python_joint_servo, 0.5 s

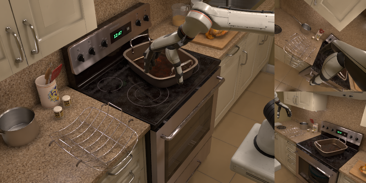R joints -44 -9 88 -52 88 19, 468 282 417, 1 0 -100, 100 0 1, 130, tips 21 -9 176, 30 141 178, 6 143 178, -18 143 173, -40 143 148. Torso joints 531. Camera -126 1177 1126, 51 -62 -59, -80 -60 -5
arm.servo_j([-0.761, -0.161, 1.529, -0.902, 1.543, 0.327])
arm.gripper.move(0.130)
arm.move_thumb(0.021, -0.009, 0.176)
arm.move_index(0.030, 0.141, 0.178)
arm.move_middle(0.006, 0.143, 0.178)
arm.move_ring(-0.018, 0.143, 0.173)
arm.move_little(-0.040, 0.143, 0.148)
torso.move(0.531)

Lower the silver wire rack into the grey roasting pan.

arm.servo_j([-0.887, -0.105, 1.726, -1.042, 1.256, 0.752])
arm.gripper.move(0.115)
arm.move_thumb(0.021, -0.003, 0.177)
arm.move_index(0.030, 0.139, 0.178)
arm.move_middle(0.006, 0.136, 0.178)
arm.move_ring(-0.018, 0.137, 0.173)
arm.move_little(-0.040, 0.141, 0.149)
